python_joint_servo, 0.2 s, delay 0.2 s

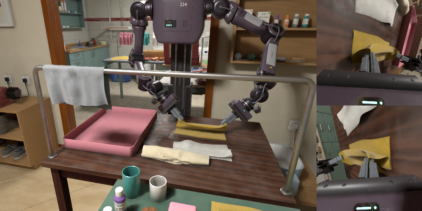R joints -10 10 -27 91 -38 -28 75, 369 72 61, 27 71 -65, -7 -66 -75, 2. L joints 5 67 -48 85 -29 27 101, 377 287 61, 27 -71 -65, 7 -66 75, 2. Torso joints 890. Base. Camera 1380 200 510, -91 -22 -35, -24 97 0
right.servo_j([-0.168, 0.178, -0.475, 1.586, -0.663, -0.494, 1.307])
right.gripper.move(0.002)
left.servo_j([0.080, 1.176, -0.844, 1.486, -0.510, 0.478, 1.754])
left.gripper.move(0.002)
torso.move(0.890)
base.move(0.000, 0.000, 0.000)

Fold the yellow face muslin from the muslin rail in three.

right.servo_j([-0.153, 0.112, -0.428, 1.498, -0.638, -0.503, 1.399])
right.gripper.move(0.000)
left.servo_j([0.101, 1.103, -0.818, 1.409, -0.551, 0.439, 1.897])
left.gripper.move(0.005)
